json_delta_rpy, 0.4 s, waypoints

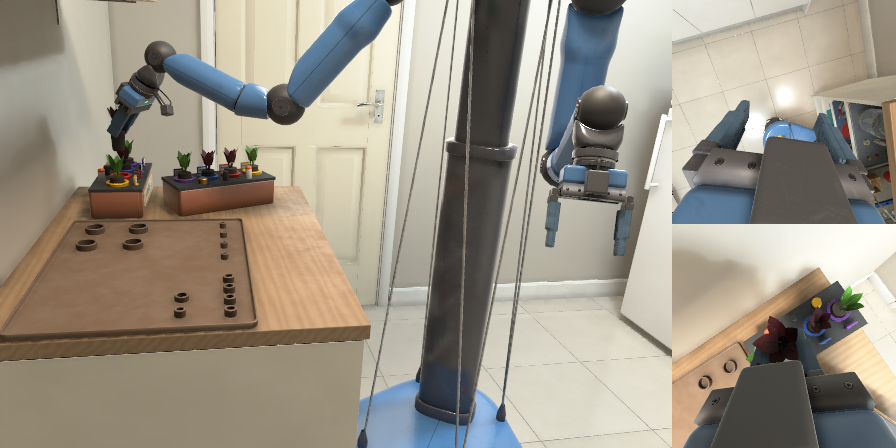R 261 -844 208, 13 -55 -83, -98 -22 0, 32. L 409 273 177, 37 7 -93, 17 -99 -1, 94. Base. Camera 1378 248 495, -87 -37 -33, -41 91 5

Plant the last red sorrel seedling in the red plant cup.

{"right": {"position": {"x": -3.0, "y": -4.6, "z": -50.3}, "rotation": {"roll": -0.4, "pitch": 0.0, "yaw": 0.3}, "grip": 0.33}, "left": {"position": {"x": 0.4, "y": 0.3, "z": -0.2}}}
